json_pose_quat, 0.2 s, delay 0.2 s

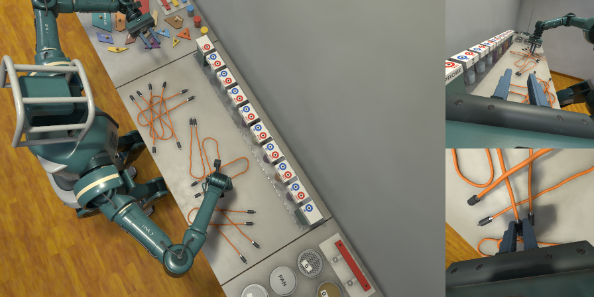R 386 -348 54, 0 2 -100, 97 -25 -1, 12. L 432 283 210, 13 -98 -13, -99 -13 0, 30. Base. Camera 249 -540 1429, 17 23 -96, 88 -48 4
{"right": {"position": [0.386, -0.348, 0.054], "rotation": [0.008, -0.791, -0.612, -0.007], "gripper": 0.012}, "left": {"position": [0.432, 0.283, 0.210], "rotation": [0.434, 0.565, -0.495, 0.496], "gripper": 0.030}, "base": [0.000, 0.000, 0.000]}

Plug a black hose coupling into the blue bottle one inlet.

{"right": {"position": [0.405, -0.308, 0.154], "rotation": [0.084, -0.769, -0.625, -0.100], "gripper": 0.000}}
